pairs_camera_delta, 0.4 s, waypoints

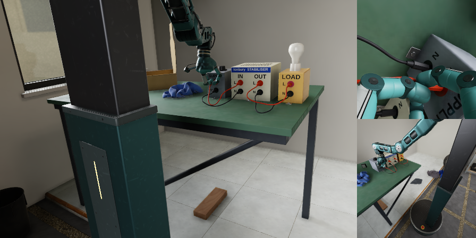R 165 -169 1267, 34 72 60, 48 -69 55, 1, tips 0 8 126, 8 4 141, -8 5 141. Base. Camera 305, -8 -95 -30

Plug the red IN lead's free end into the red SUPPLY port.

position x=-1 y=-1 z=-3 rotation rx=+0.3 ry=+0.2 rz=-0.1 grip=+19 thumb thumb_x=+0 thumb_y=-1 thumb_z=+1 index index_x=-29 index_y=-17 index_z=-31 middle middle_x=+29 middle_y=-17 middle_z=-31
